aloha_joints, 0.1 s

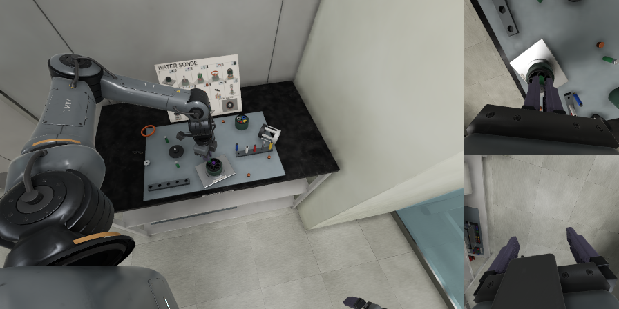R joints 4 1 7 96 1 -100 -8, 455 -301 837, 0 0 -100, 0 -100 0, 94. L joints 81 81 -107 111 -66 -10 65, 348 448 921, 0 0 -100, 80 60 0, 12. Torso joints 506. Base. Head 55 59. Camera 199 55 1623, 29 42 -86, 82 -58 0
[1.409, 1.405, -1.866, 1.936, -1.151, -0.182, 1.137, 0.13, 0.076, 0.012, 0.126, 1.671, 0.012, -1.748, -0.139, 1.00, 0.506, 0.000, 0.000, 0.000, 0.954, 1.037]

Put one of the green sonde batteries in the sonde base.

[1.404, 1.405, -1.868, 1.933, -1.144, -0.183, 1.133, 0.00, 0.076, 0.011, 0.126, 1.671, 0.012, -1.748, -0.139, 1.00, 0.506, 0.000, 0.000, 0.000, 0.954, 1.037]
